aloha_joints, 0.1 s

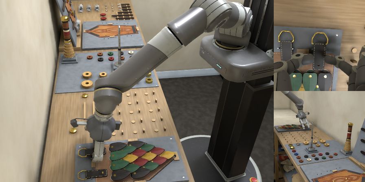R joints -41 62 -35 80 22 47 90, 722 191 36, 19 -9 -98, -23 -97 4, 24, tips 0 -25 158, 30 114 166, 0 22 160, -30 114 164. Torso joints 829. Base. Camera 864 953 861, -30 -75 -59, -93 36 2
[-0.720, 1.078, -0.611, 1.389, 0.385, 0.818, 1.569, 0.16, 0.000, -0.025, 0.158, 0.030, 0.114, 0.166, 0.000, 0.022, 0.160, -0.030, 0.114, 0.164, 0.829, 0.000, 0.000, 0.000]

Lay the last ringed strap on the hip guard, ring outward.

[-0.718, 1.083, -0.609, 1.390, 0.388, 0.811, 1.570, 0.06, 0.000, -0.024, 0.158, 0.030, 0.119, 0.162, 0.000, 0.019, 0.159, -0.030, 0.114, 0.164, 0.829, 0.000, 0.000, 0.000]
